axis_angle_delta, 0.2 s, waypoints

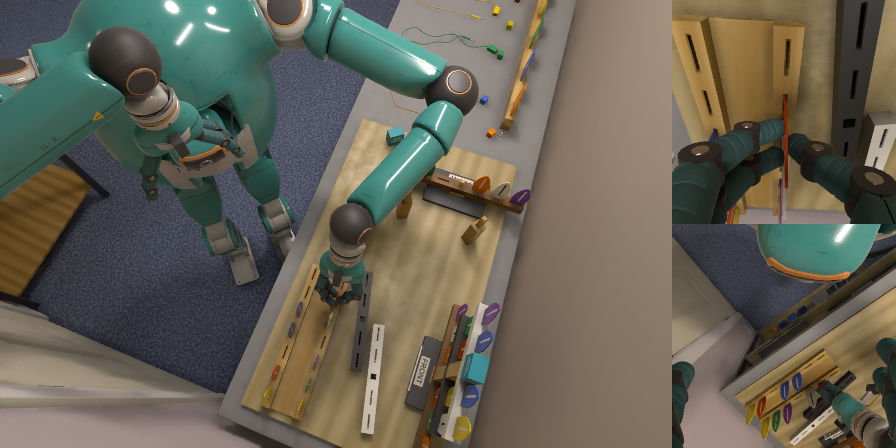R 263 -16 381, 0 0 -100, -19 98 0, 126, tips 0 -75 146, 12 74 147, -12 74 147. L 482 133 79, 26 -23 -94, 68 73 1, 0, tips 0 10 146, 12 -7 148, -12 -6 147. Base. Camera 664 57 985, -34 15 -93, 41 91 -1

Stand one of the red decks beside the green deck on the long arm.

right position: 0.1 0.0 0.0; rotation: 0.60 -0.62 -0.50 0.8
left position: 0.0 0.0 0.2; rotation: -0.04 0.10 0.99 0.6; gripper: 0.0; thumb: 0.0 -0.5 -0.2; index: 0.0 0.4 -0.2; middle: 0.0 0.4 -0.2
base: 0.0 0.0 0.0
